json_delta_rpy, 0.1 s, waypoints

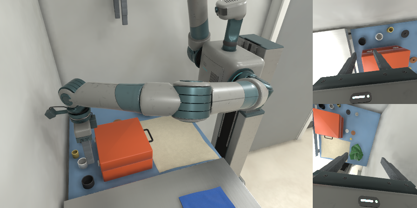R 504 -278 514, 0 0 -100, 9 -100 0, 128. L 736 219 164, 0 -1 -100, 3 -100 1, 65. Base. Camera 673 789 749, -26 -78 -57, -95 31 2

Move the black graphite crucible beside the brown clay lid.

{"right": {"position": {"x": -0.2, "y": -0.4, "z": -0.1}, "rotation": {"roll": 0.1, "pitch": 0.0, "yaw": 0.0}}, "left": {"position": {"x": 30.1, "y": 8.0, "z": -56.9}, "rotation": {"roll": 0.2, "pitch": -0.7, "yaw": 0.8}}, "base": {"forward": 0.7, "left": -0.5, "turn_left": -0.1}}
